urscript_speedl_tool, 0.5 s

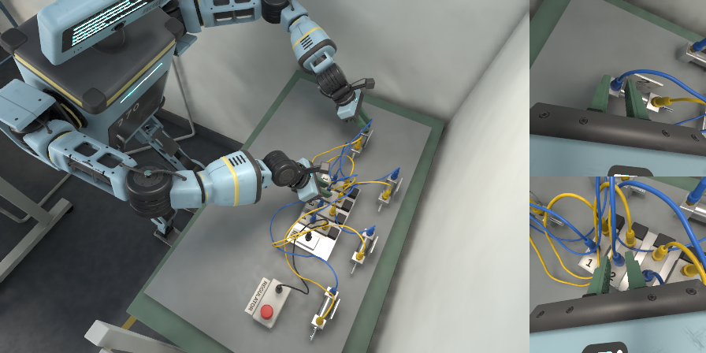R 166 858 472, 67 74 11, 18 -1 -98, 23. L 321 858 715, 64 74 -23, -33 -1 -94, 23. Base. Camera 939, -1 86 52, 100 1 0

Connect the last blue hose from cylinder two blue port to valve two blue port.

speedl(in_tool([0.009, 0.013, -0.162, -0.08, 0.05, 0.06]), a=5) # right
rq_move(194) # right
speedl(in_tool([0.005, 0.033, -0.154, -0.04, 0.04, 0.03]), a=5) # left
rq_move(194) # left
set_base([0.000, 0.000, 0.000])
